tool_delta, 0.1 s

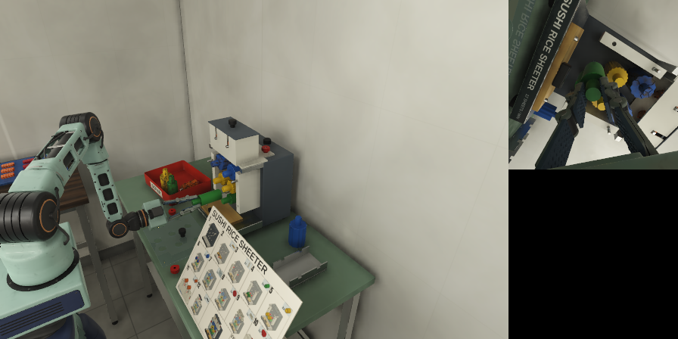R -235 720 1060, 84 2 54, -37 -70 61, 23. Base. Camera 841, 0 48 88, 100 0 0

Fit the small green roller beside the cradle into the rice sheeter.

R500500519500500500477
